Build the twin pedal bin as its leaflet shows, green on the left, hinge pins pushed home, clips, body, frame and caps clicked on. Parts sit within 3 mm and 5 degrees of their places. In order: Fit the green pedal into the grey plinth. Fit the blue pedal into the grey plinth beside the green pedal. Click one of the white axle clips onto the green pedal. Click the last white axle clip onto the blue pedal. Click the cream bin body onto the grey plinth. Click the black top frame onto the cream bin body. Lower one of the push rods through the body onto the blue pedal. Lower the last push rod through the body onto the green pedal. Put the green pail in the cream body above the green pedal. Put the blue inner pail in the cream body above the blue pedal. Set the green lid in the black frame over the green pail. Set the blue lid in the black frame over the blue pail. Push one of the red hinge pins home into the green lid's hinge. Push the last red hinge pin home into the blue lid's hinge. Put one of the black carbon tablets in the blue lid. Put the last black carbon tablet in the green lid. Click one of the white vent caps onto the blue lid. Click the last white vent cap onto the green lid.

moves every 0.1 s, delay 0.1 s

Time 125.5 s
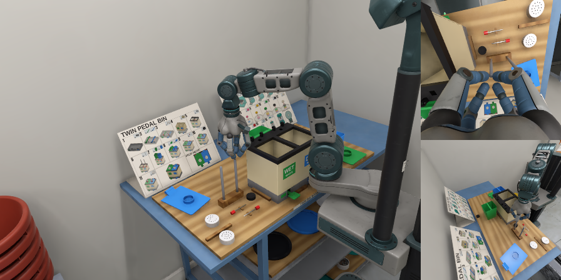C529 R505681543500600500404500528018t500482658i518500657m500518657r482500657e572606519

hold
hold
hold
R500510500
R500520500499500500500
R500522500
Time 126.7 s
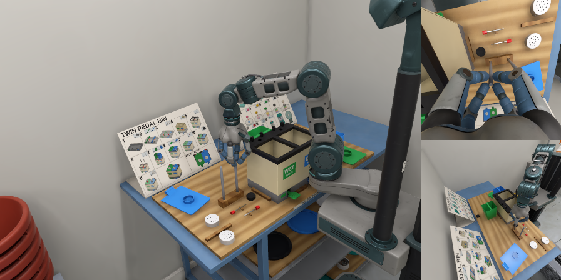C529 R505689543500600500404500528018t500482658i518500657m500518657r482500657e571606520

Rt500505500i495500500m500495500
Rt500506500i495500500m500495500r505500500
Rt500506500i495500500m500495500r505500500
Rt500501499i499500499m500498499r501500499
Rt500505496i492500495m500491495r508500495
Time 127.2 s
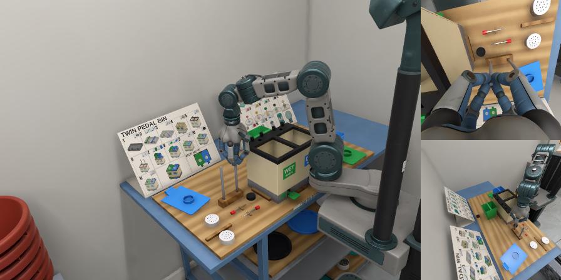C529 R505689543500600500404500528007t500488659i513500658m500513659r487500658e571606520

Rt500510493i486500491m500485490r514500491
Rt500513492i482500489m500481488r518500489
Rt500512493i483500490m500482489r517500490
Rt500511494i484500491m500483490
hold
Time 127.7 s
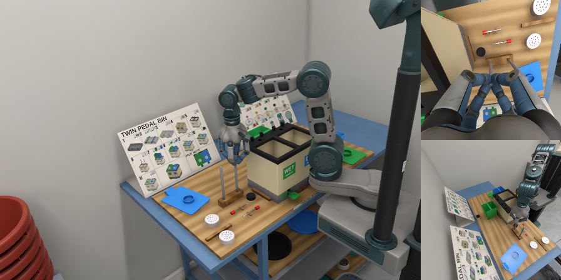C529 R505689543500600500404500528004t500489657i512500656m500512657r488500657e571606520

hold
R500490500
R500479500
R502468500
R504461501
R509455502500502500500
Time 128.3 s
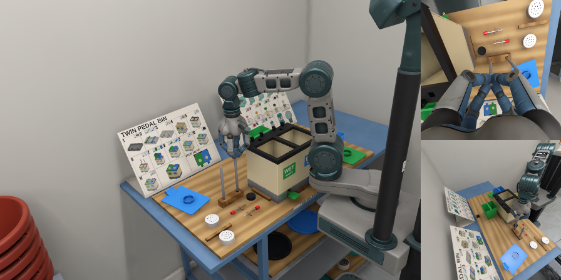C529 R506677543500600500404500528004t500489657i512500656m500512657r488500657e574606519

R514452503500503500500
R517450504500504499500
R518450505500504499500
R517451505500505500500
R518451504500505500500
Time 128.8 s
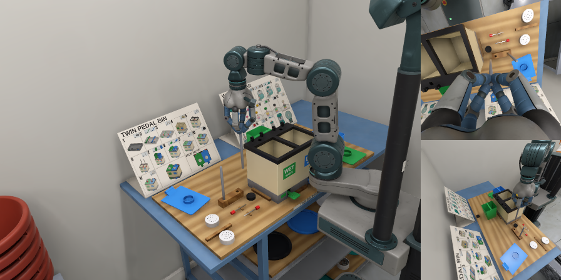C529 R514651545499600500406499534004t500489657i512500656m500512657r489500657e579605519

R520451506500505499500
R522455508500506499500
R531469512500508500500
R542484517500511501500
R546494524500513501500e527499494
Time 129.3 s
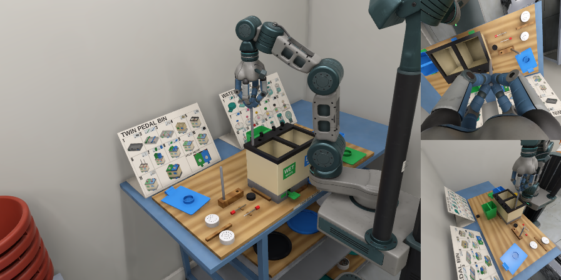C529 R528633551498600501411498546004t500489657i512500656m500512657r489500657e583605520

R544498529501514500500e522500497
R539500534501514500500e516501503
R537500538500514499500
R534500542500514499500
R528501544500514499500
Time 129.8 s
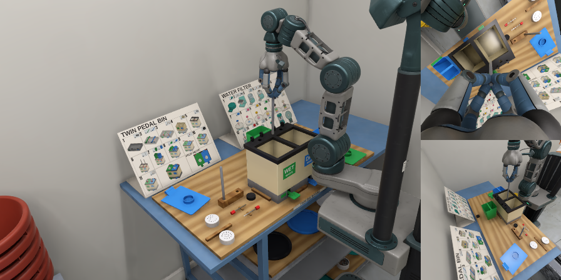C529 R547632567497600501424497565004t500489657i512500656m500512657r489500657e591605521

R522502543500512499500
R517504539499510499500
R510508529499507498500
R504511518499504498500
R501509508
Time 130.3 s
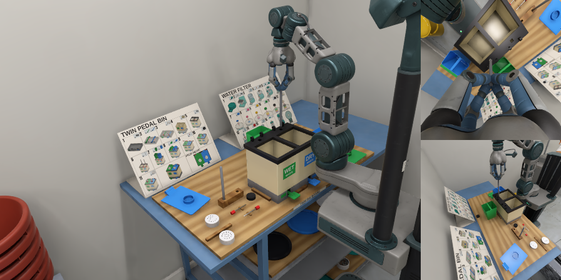C529 R556635586500600499437500578004t500489657i512500656m500512657r489500657e590605533

hold
hold
hold
hold
hold
hold
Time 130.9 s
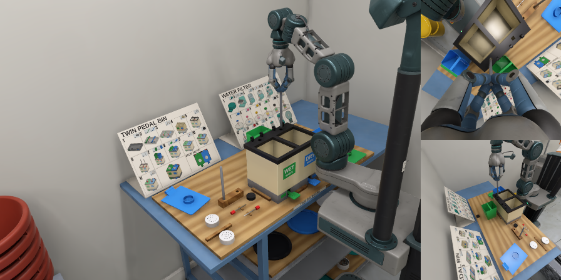C529 R556636587500600500437500578004t500489657i512500656m500512657r489500657e590605533

R499504500
R498508500501501500500
R499510500
R500509499
R500505500
Rt500510495m500482490
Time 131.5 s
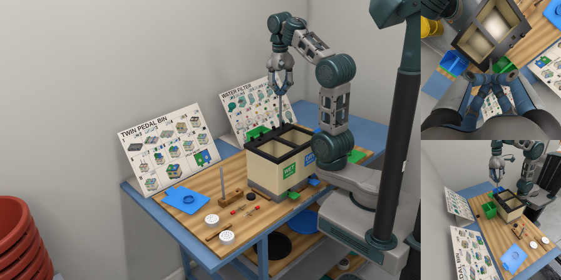C529 R555640587500600500438500578004t500489657i512500656m500512657r489500657e591605531

hold
hold
R500508500
R501518500
R501526499
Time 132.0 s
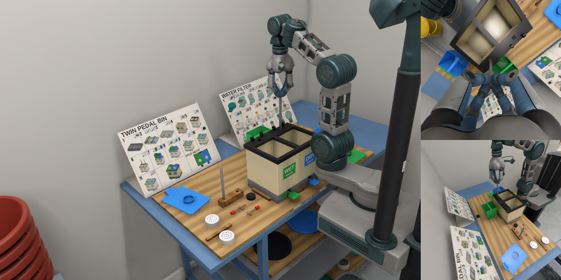C529 R555643587500600500438500578004t500489657i512500656m500512657r489500657e591605531

R501530499
R500536499
R500541499
R500542499
R500540500
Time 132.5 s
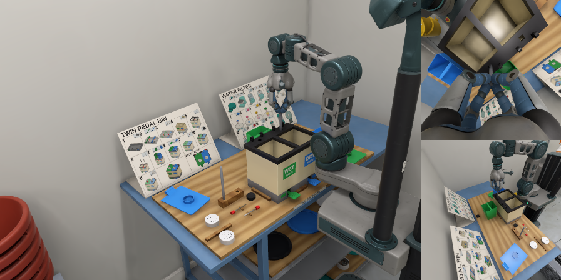C529 R555663587500600500438500578004t500489657i512500656m500512657r489500657e593605526

R500535500
R501530500
R501523500
R500517500
R499509500
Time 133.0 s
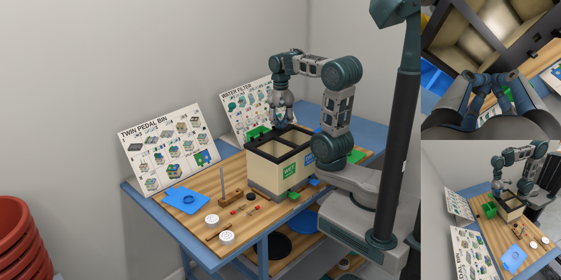C529 R555678587500600500438500578004t500489657i512500656m500512657r489500657e593605525

hold
R500501500
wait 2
Rt500505497i492500496m500491495r508500496
Rt500499500i501500500m500499500r501500500
Rt500498500i502500500m500502500r498500500
Rt500496500i504500500m500504500r496500500
Rt500496500i504500500m500505500r496500500
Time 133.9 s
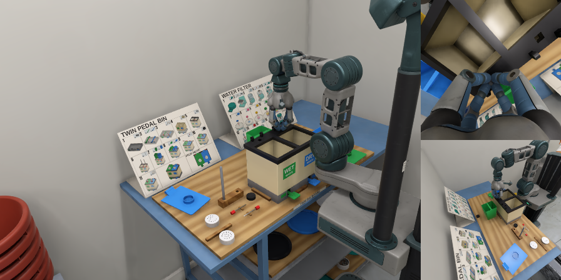C529 R555679587500600501438500578007t500487657i514500657m500513657r487500657e593605525

Ri503500500m500504500
Rt500497500i503500500m500504500r497500500
Rt500497501r497500500
Rr497500500
Ri502500500m500502501
Rm500500501r499500500
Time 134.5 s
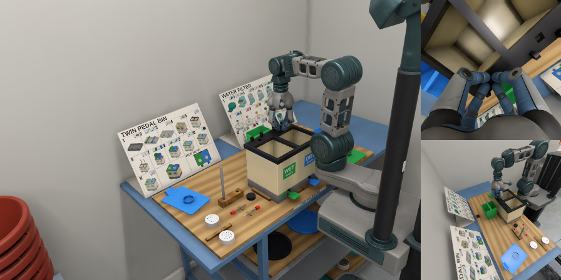C529 R555679587500600501438500578015t500484656i517500656m500518657r483500656e593605525

Rt500497501
Ri502500501
R500499500
R500488500
R498476498t500500501r501500500
R488473490t500501500i499500501
R477478481r500500501
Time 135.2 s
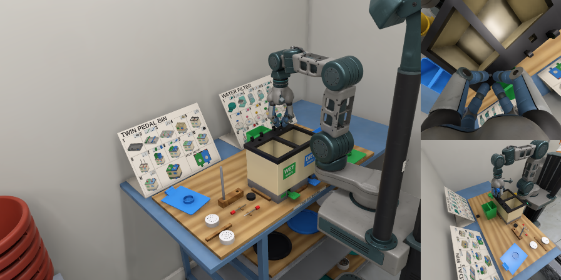C529 R554671585500600501438499578017t500481658i519500657m500517657r483500656e593605524

R467487474499500500500m500501500
R462495469r499500501
R460499468i501500500
R459500467i501500500
R459501467
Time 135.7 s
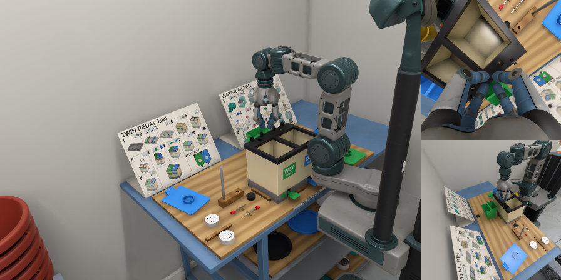C529 R537668571500600500438500578017t500482657i518500658m500518657r482500657e589605521

R460502467
R460505468
R461509468
R461512468
R461513468
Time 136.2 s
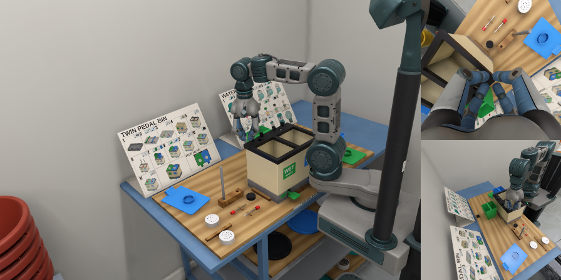C529 R516670554501600500438500578018t500482657i519500658m500518657r482500657e580605518

R461514469
R462514470
R466513472
R470512475
R477511481
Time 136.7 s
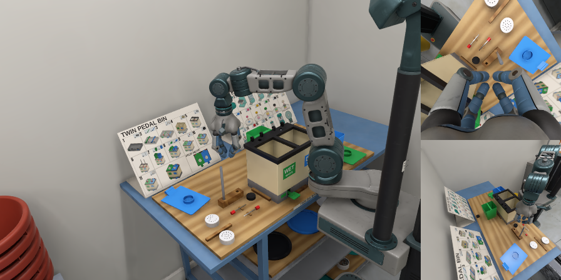C529 R496678536501600500438500578018t500482657i519500658m500518657r482500657e564607515

R484510487
R491506493
hold
hold
hold
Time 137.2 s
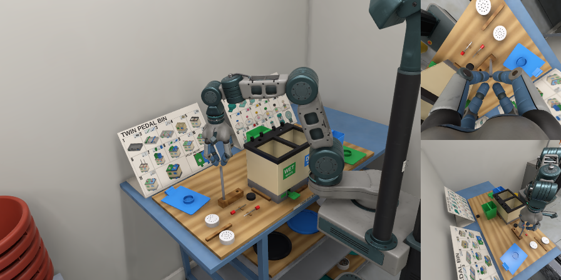C529 R491681532500600500438500578018t500482657i519500658m500518657r482500657e561608514

hold
hold
hold
R501510501
R501520501500499500500
R501522501
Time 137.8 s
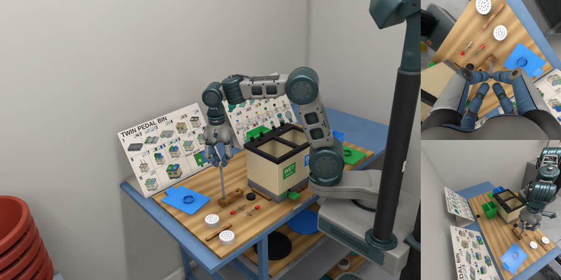C529 R492683533500600500438500578018t500482657i519500658m500518657r482500657e561608514

R500516500
R500509500
hold
hold
Rt500505500i495500500m500495500r505500500
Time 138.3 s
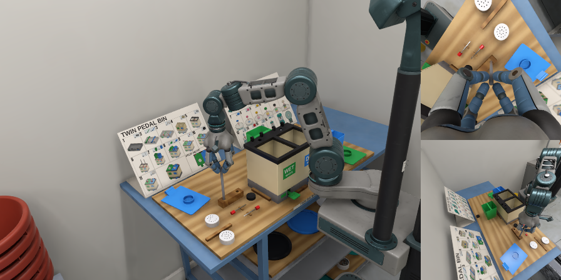C529 R492689533500600500437500578018t500482657i519500658m500518657r482500657e560609514

hold
Rt500505500i495500500m500495500r505500500
Rt500505500i495500500m500495500r505500500
Rt500505500i495500500m500495500r505500500
Rt500501499i498500499m500498499r502500499
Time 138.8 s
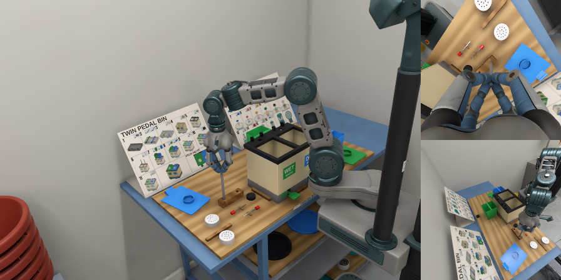C529 R492689533500600500437500578007t500488658i514500658m500514659r487500658e560609514

Rt500505496i492500495m500491495r508500495
Rt500509494i485500491m500485491r515500491
Rt500512493i481500489m500481489r518500489
hold
hold
R500490500
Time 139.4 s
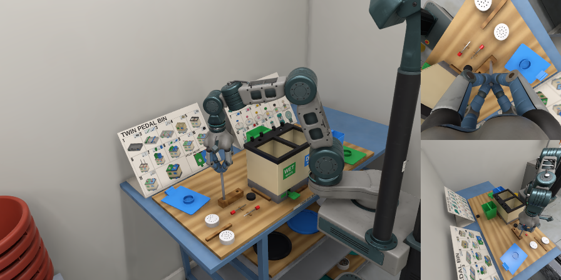C529 R492689533500600500437500578005t500489657i512500657m500512657r489500657e560609514

R501479500
R503468500
R506461500
R515458502
R525457503
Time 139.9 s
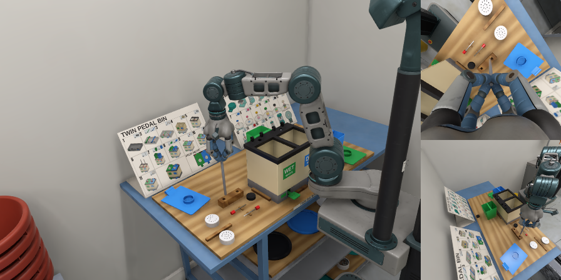C529 R494673533500600500437500578005t500489657i512500657m500512657r489500657e564607514

R531457506e524494494
R532458508
R531459510
R530459513
R530459516
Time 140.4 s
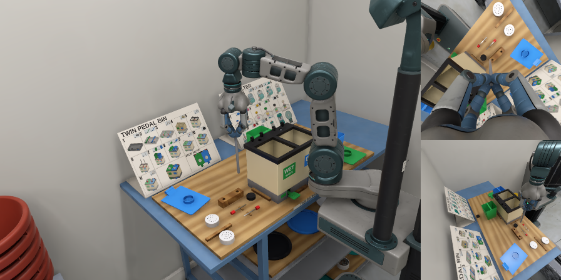C529 R510651538499600500437499578005t500489657i512500657m500512657r489500657e576605513

R529459518
R528461521501500500500
R529466526
R530478533501500501500
R528491540
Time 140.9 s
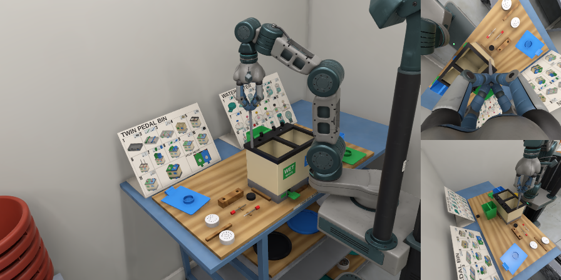C529 R525633550498600501437498577005t500489657i512500657m500512657r489500657e580605518

R522499543
R514503540500500498500
R506509530
R502512518499500498500
R501508508
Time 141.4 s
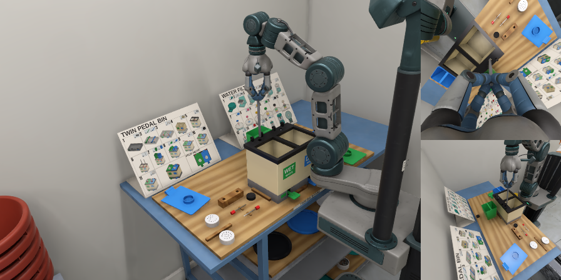C529 R531635567499600500437500577005t500489657i512500657m500512657r489500657e580605527

R500503503
hold
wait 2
Rt500510495i482500489m500481488
hold
hold
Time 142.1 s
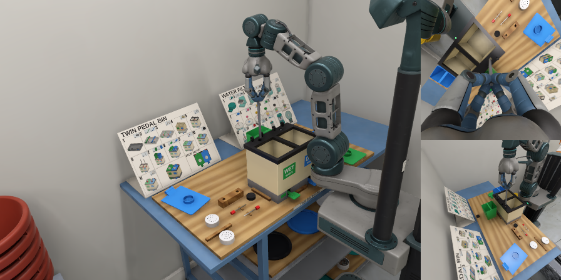C529 R531636568500600500437500577005t500489657i512500657m500512657r489500657e580605527

R498502500
R497505500
R497507500
R499507501
R500507500
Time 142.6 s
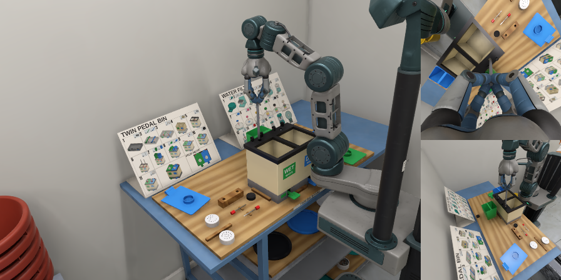C529 R530638568500600500437500577005t500489657i512500657m500512657r489500657e580605527

R500506500
R500503500
hold
hold
R501508500
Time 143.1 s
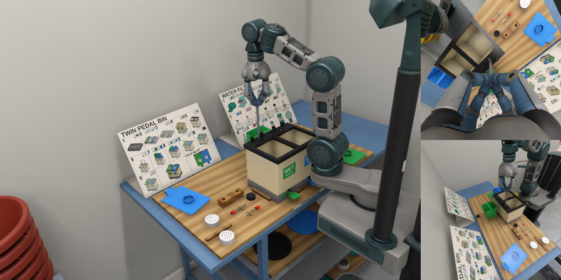C529 R530640568500600500437500577005t500489657i512500657m500512657r489500657e581605526

R501518499
R502526499
R502530499
R502536499
R501541499
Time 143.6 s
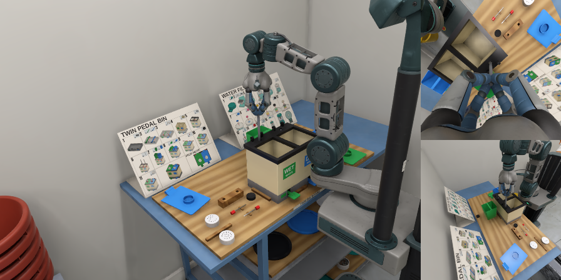C529 R531654567500600500437500578005t500489657i512500657m500512657r489500657e585605522

R501542499
R501539499
R501534499
R501530500
R501524500
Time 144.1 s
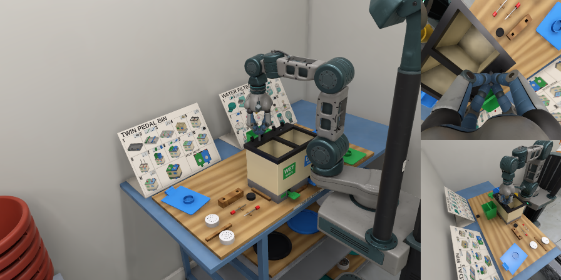C529 R531674567500600500437500577005t500489657i512500657m500512657r489500657e586605521

R500518500
R500509500
R500503500
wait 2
Rt500506497i490500494m500490494r509500495
Rt500501500i499500500m500499500r501500500
Rt500498500i502500500m500502500r498500500
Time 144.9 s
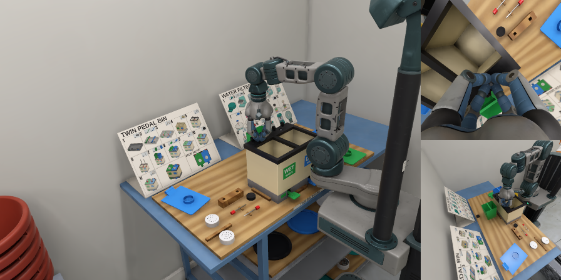C529 R531679567500600500437500577005t500488657i512500657m500512657r489500657e586605521

Rt500496500i504500500m500504500r496500500
Rt500495500i504500500m500504500r495500500
Rr496500500
Rt500497500i503500500m500503500
Ri503500500m500503500r497500500
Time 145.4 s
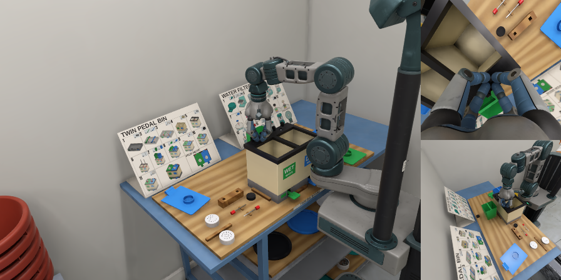C529 R531679567500600500437500577013t500484657i516500657m500516657r485500657e586605521

Rt500498500i503500500m500503500
hold
hold
Rt500498501i502500501m500502501r498500501
Rt500503499i495500498m500495498r505500498
R500499500t500507496i488500494m500488494r512500494
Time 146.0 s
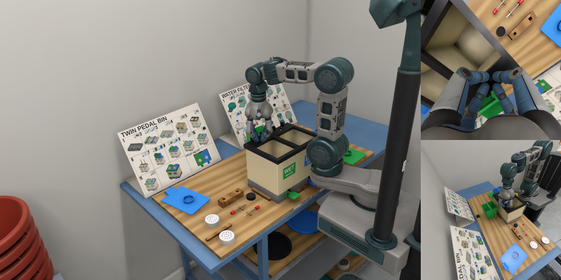C529 R531679567500600500437500577017t500482657i518500657m500518657r482500657e586605521

R500489500t500510495i483500492m500483492r516500492
R501477502t500491502i509500502m500509502r490500502
R502473510500495500500t500485504i517500504m500516504r483500504
R504477519500489500500i516500504
R505486526500484500500t500493501
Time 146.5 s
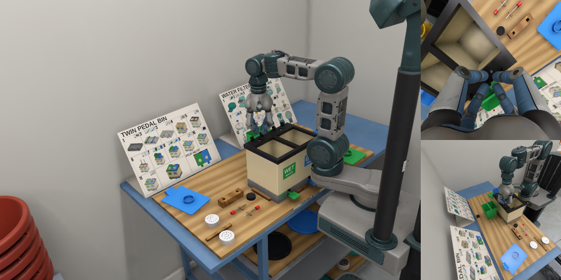C529 R532669571500600500431500573030t500475658i524500657m500524657r476500657e586605523

R506495529500483500500
R507500531500482499500
R506501532500482500500
R506504531500482500500
R507509531501482500500
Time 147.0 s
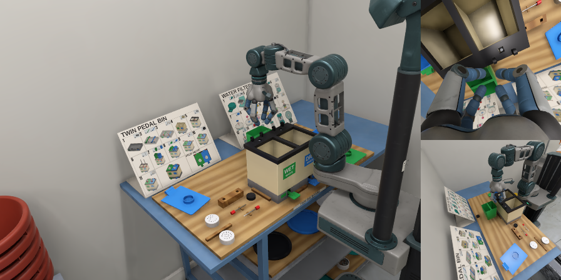C529 R535668587500600500412500547036t500473657i527500658m500527658r473500657e584605534

R506518530501482500500
R506527530500482500500
R506532528500484500500
R505532525501486500500
R504527519501489501500
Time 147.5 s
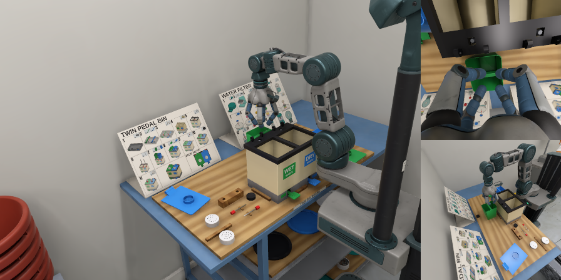C529 R538682602500600500402501518036t500473658i527500658m500527658r473500657e582607546

R503520514501492501500
R502511507500496500500
R500504502500498500500
hold
hold
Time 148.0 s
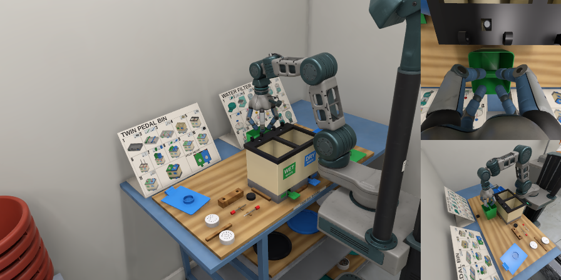C529 R538687606500600500401500510036t500473658i527500658m500527658r473500657e582608550

hold
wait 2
R501511499500501500500
R501521499
R500522500
R500517500
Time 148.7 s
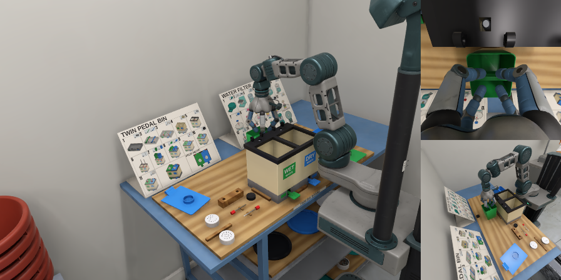C529 R539693605500600500401500511036t500473657i527500658m500527658r473500657e581609550

R500509500
R500503500
hold
Rt500505500i495500500m500495500r505500500
hold
Rt500505500i495500500m500495500r505500500
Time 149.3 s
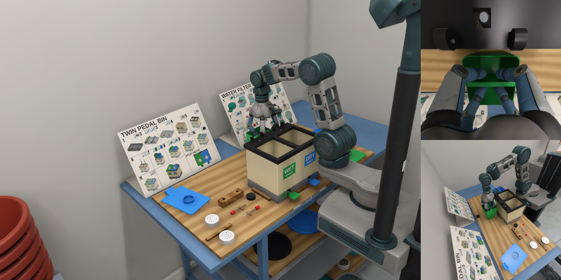C529 R539696605500600500401500511035t500473658i526500658m500527658r473500657e581609551

Rt500505500i495500500m500494500r505500500
Rt500505500i495500500m500495500r505500500
Rt500505500i495500500m500494500r505500500
Rt500501499i498500499m500498499r502500499
Rt500507496i488500494m500487493r512500494
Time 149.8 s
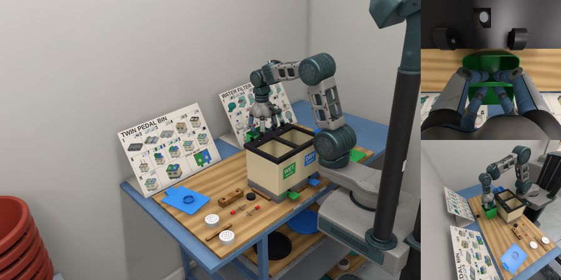C529 R539696605500600500401500511021t500480658i520500658m500520659r479500658e581609551

Rt500514492i477500487m500476486r523500487
Rt500519489i471500482m500470481r529500482
Rt500513493i479500488m500479488r520500489
Rt500512494i481500489m500480489r519500490
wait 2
R500490500
